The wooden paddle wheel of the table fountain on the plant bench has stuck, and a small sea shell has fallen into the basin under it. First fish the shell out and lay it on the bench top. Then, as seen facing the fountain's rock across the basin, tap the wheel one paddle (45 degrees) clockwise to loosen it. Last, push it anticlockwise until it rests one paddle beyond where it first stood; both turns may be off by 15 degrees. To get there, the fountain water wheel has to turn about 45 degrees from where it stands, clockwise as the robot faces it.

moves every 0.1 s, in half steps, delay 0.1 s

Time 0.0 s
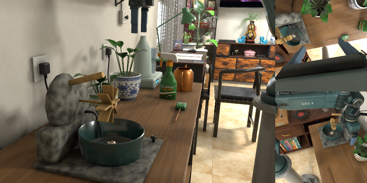C514 R500513483500600500527500596110

hold
R501506487501500503500
R503518469500500504500
R504530446502500507500
R504540429504500512500
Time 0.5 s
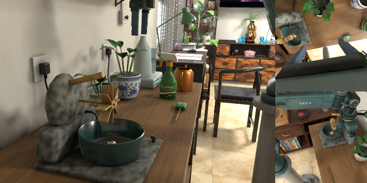C514 R500516479498600500527500596110

R506548414505500515500
R507550410504502517500
R507550410505502519500
R507550410505500521460
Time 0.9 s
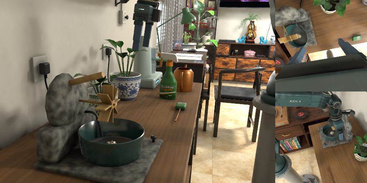C514 R501526461487599504527500596110

R505550410505500521460
R505550410505502521460
R505550410507502522460
R507550410507500522480
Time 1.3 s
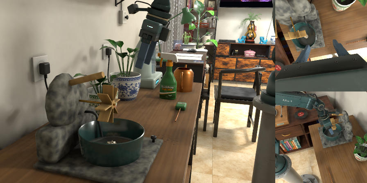C514 R503537441471595509528500596069

R505552410505500519500
R502554413505500519500
R494560422505500519500
R485572434504500519500
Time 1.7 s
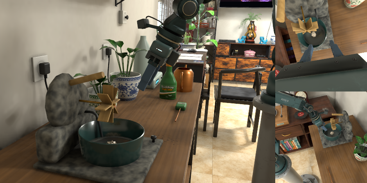C514 R503547425459590513529499596056

R474580451502500516500
R463582473504500512500
R464568488503500508500
R475548499500500504500
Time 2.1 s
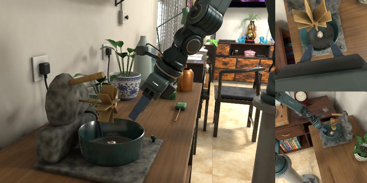C514 R497565414449584516529499596056

R484526502
R492512503
hold
hold
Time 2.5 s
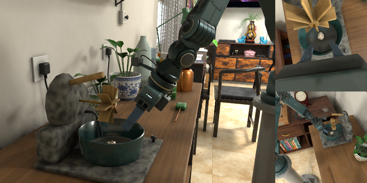C514 R494570414447583516529500596056

R500500500
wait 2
R489518502
R476536506
R466554510
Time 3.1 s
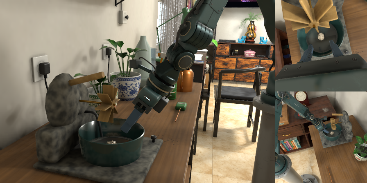C514 R493572414447584516529500596056

R461562513
R466556510
R476540508
R481528504498500499500
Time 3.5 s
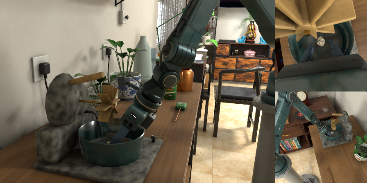C514 R485585417448584516529500596056

R485522505
R492514503
hold
R500500500
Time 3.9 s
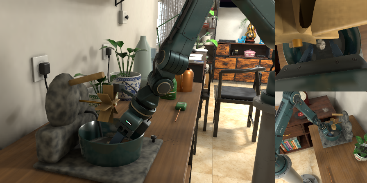C514 R483589417448584515529501596056

R500498500502500501471
hold
hold
hold
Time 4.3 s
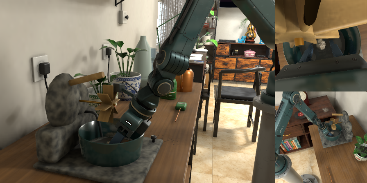C514 R483588417448584516529500596056

hold
hold
hold
hold
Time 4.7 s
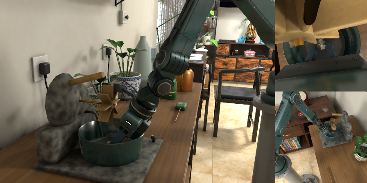C514 R483588417448584516529500596031

R510486497
R519470495
R530450490
R537438489
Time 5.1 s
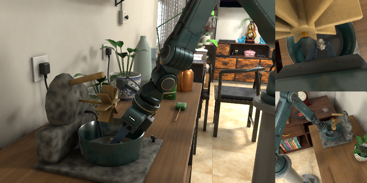C514 R485584417448584516529500596031

R543432493
R543438500
R535452503
R524468505
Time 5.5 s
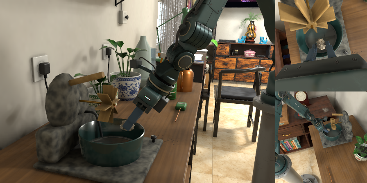C514 R493572415447584516529500596031

R513484505
hold
hold
hold
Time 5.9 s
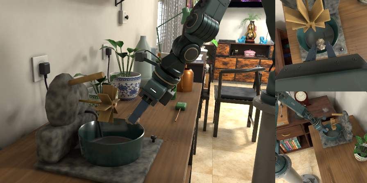C514 R497568416448584516529500596031

R500500522
R503500546
R507500569
R509500587
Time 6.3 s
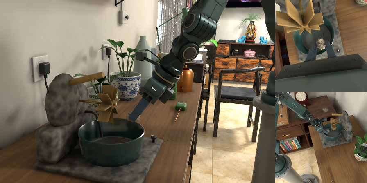C514 R497568423447584516529500596031

R511500599
R512502601
R512514597
R509526592
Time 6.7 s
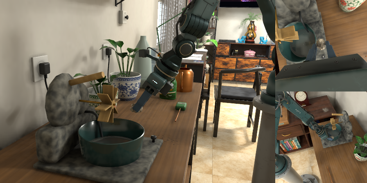C514 R500568443447584516529500596031

R508542578
R507558565
R505570547
R503572531
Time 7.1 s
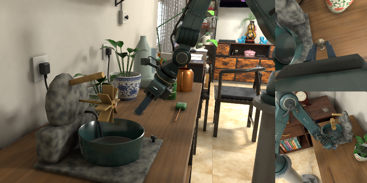C514 R501578459448584516529500596031

R502562518
R501546509
R501532503
R502522501500500500525
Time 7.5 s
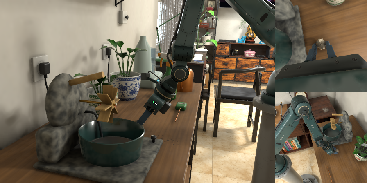C514 R501589462448584516529500596031

R500512500
hold
hold
hold
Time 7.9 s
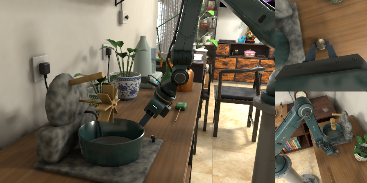C514 R502592462447584516529500596045

hold
hold
hold
R505476498
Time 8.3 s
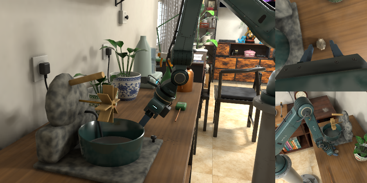C514 R501593462448584516529500596056

R510448495497500501460
R511418489495502509460
R510400480492504516460
R503396465488504521500
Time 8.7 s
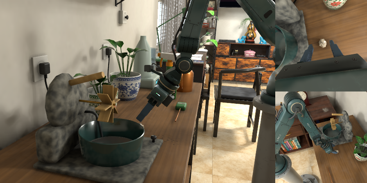C514 R503580461444582514530504595056

R497398447486504525460
R487408428485504527472
R479418417485504528500
R473428410485504528500
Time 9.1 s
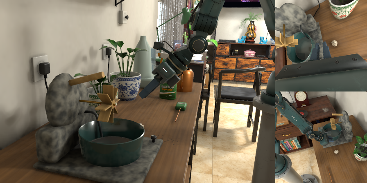C514 R502559449431572509531519593001

R472432407485504527500
R471436409489504524500
R469442415489502522500
R460468437492502516500
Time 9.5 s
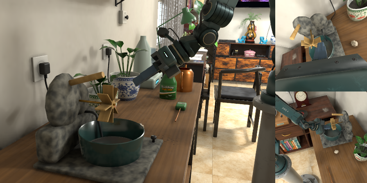C514 R497546431420560505529532590000

R451496461494502510500
R453512482
R463518496
R471518502
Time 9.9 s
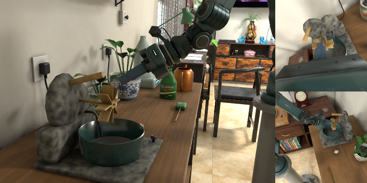C514 R487544422415553503527538588000

R476516501
R485508501
R496504500
hold
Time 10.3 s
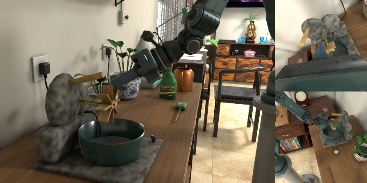C514 R482546422415553503527538588000

hold
R503506510496500500500
R506510517490500503500
R508518524485500505500
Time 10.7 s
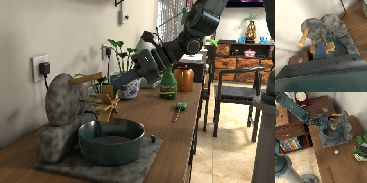C514 R483547423415553502527540587000

R508522524485500505500
R507526522485500505500
R504524517487500506500
R505520510490500503500
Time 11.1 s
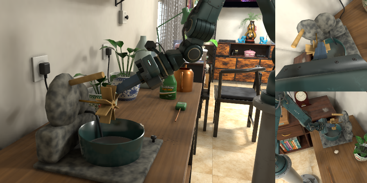C514 R484551427413550497526549583000

R502512505
R500502500
R499496497
R499494497
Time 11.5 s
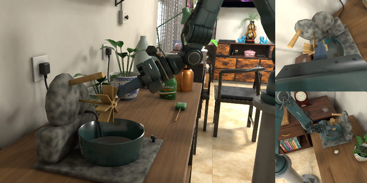C514 R485554429413548495525553581000

hold
hold
hold
R498492495505500498500
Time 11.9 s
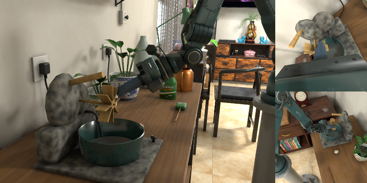C514 R484553429413549495525553581000

R497484490510500497500
R494476483515500495500
R492474477517500494500
R491474469519500495500
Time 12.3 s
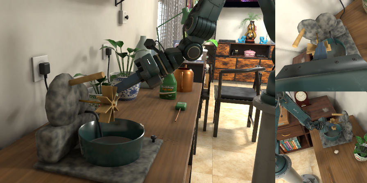C514 R483550426414551499526546585000

R490480464519500495500
R489486461519500495500
R489492461519500495500
R489500463517500494500
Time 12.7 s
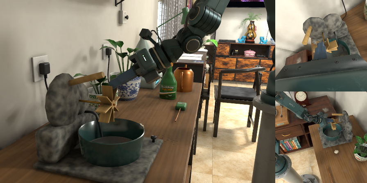C514 R482546419416554505528534590000

R491506469515500495500
R493508480511500498500
R496504488507500498500
R498502495
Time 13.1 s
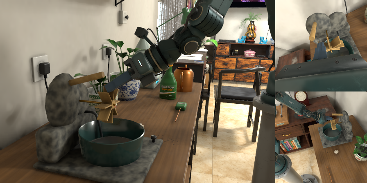C514 R480546413418556512529523593000

hold
hold
hold
R513492499
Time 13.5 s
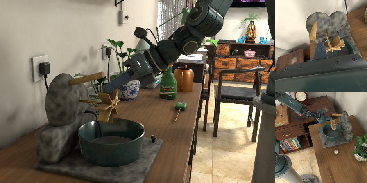C514 R479547412418556512529522593000

R529480498
R543462495
R550448494500500500540
R549438489500500500540
